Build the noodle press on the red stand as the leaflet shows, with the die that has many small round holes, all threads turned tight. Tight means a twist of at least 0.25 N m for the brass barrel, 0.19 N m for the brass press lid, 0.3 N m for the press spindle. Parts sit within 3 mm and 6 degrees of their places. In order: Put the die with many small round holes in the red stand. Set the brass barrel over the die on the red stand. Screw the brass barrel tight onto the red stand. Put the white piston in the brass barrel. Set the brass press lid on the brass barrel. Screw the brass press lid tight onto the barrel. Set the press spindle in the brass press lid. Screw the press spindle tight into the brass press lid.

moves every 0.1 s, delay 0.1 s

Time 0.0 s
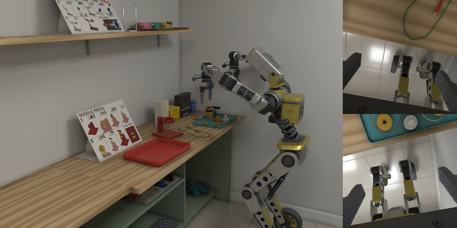C513 R612596893499600500550501587110e677553923 L557607821500600500550500587110e581565754

hold
R500498500 L500498500
R500493500e500493500 L500492500e500492500
R500485500e500484500 L500485500e500484500
R500479500e500479500 L500479500e500479500
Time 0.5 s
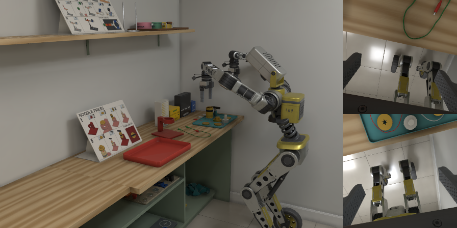C513 R612594893499600500550501587110e677552923 L557605821500600500550500587110e581564754

R500474500e500478499 L500475500e500478501
R500475500e500478499 L500475500e500478501
R500478500e500479500 L500478500e500479500
R500479500e500479500 L500479500e500479500
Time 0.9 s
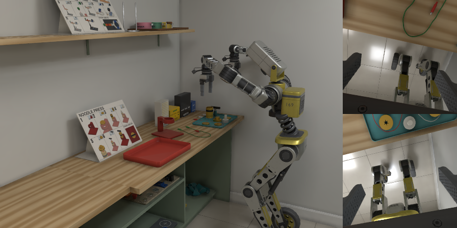C513 R612583893499600500550501587110e677543923 L557594821500600500550500587110e581554754

R500479500e500479500 L500479500e500479500
R500479500e500479500 L500479500e500479500
R500480500e500479500 L500480500e500479500
R500480500e500479500 L500480500e500479500
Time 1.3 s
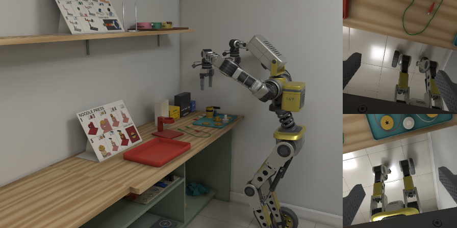C513 R612574893499600500550501587110e677534923 L557585821500600500550500587110e581545754

R500481500e500480500 L500480500e500479500
R500484500e500481501 L500483500e499481499
R500490500e500485502 L500490500e499485499
R500496500 L500497500
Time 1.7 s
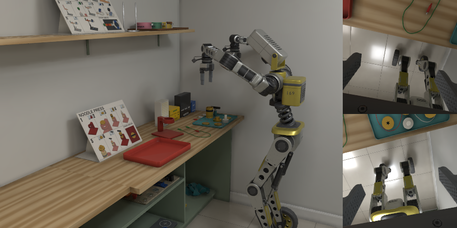C513 R612566893499600500550501587110e677525923 L557577821500600500550500587110e581536754

hold
hold
hold
hold
B498500502
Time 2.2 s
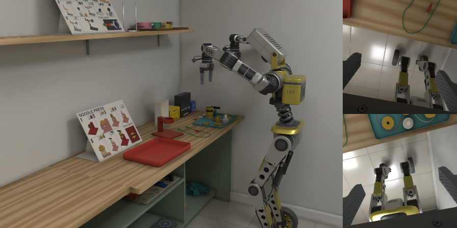C513 R612566893499600500550501587110e677523923 L557577821500600500550500587110e581534754

B492500511
B483500526
R501499498 B473499541
L502499497 B464498554
